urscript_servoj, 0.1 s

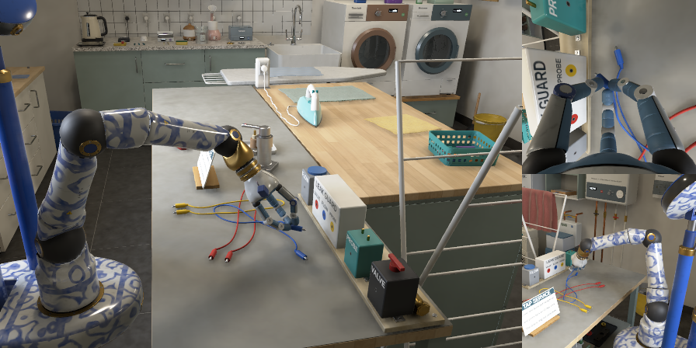R joints 54 25 74 103 -67 54 -104, 609 -47 67, 57 -31 -77, -67 37 -64, 8, tips 0 -18 147, 9 2 146, -8 2 146. Torso joints 333. Base. Camera 390 -1007 634, 14 90 -41, 99 -15 2
servoj([0.9349, 0.4354, 1.2836, 1.8044, -1.1616, 0.9359, -1.8114])
rq_move(241)
set_thumb([0.000, -0.018, 0.147])
set_index([0.009, 0.002, 0.146])
set_middle([-0.008, 0.002, 0.146])
set_torso([0.333])
set_base([0.000, 0.000, 0.0000])

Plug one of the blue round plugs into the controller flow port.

servoj([1.0427, 0.4772, 1.3854, 1.8286, -1.1642, 0.7983, -2.0196])
rq_move(255)
set_index([-0.001, 0.002, 0.141])
set_middle([0.002, 0.000, 0.140])
set_base([0.000, 0.000, 0.0002])
